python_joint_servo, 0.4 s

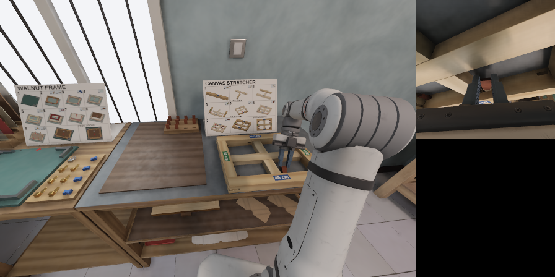R joints 9 22 94 -2 98 -5, 461 -73 29, -57 5 -82, -7 -100 -1, 19. Torso joints 255. Base. Camera 9 166 461, 79 15 -60, 18 -98 0
arm.servo_j([0.158, 0.384, 1.643, -0.043, 1.717, -0.082])
arm.gripper.move(0.019)
torso.move(0.255)
base.move(0.000, 0.000, 0.000)

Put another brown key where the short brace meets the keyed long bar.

arm.servo_j([0.158, 0.360, 1.680, -0.044, 1.705, -0.081])
arm.gripper.move(0.017)
